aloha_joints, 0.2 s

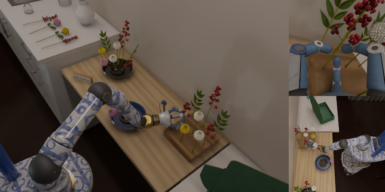R joints -22 62 -20 96 40 -59 89, 763 -37 916, 92 -39 -4, -39 -92 1, 22, tips 0 -19 132, 17 9 132, -16 9 132. Torso joints 507. Base. Camera 39 -532 1911, 46 53 -72, 79 -60 6
[-0.387, 1.082, -0.341, 1.672, 0.694, -1.028, 1.548, 0.15, 0.000, -0.019, 0.132, 0.017, 0.009, 0.132, -0.016, 0.009, 0.132, 0.507, 0.000, 0.000, 0.000]

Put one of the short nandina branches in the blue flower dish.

[-0.386, 1.082, -0.341, 1.671, 0.692, -1.027, 1.548, 0.14, 0.000, -0.017, 0.132, 0.015, 0.008, 0.132, -0.014, 0.008, 0.132, 0.507, 0.000, 0.000, 0.000]
